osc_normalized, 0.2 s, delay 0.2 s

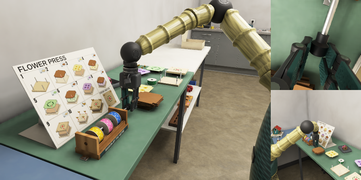R 690 -82 46, -1 3 -100, 100 5 -1, 25. Camera 293 669 447, 41 -84 -36, -89 -45 2

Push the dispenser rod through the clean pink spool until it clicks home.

[-0.005, 0.094, 0.005, -0.001, -0.009, -0.001, 1.00]
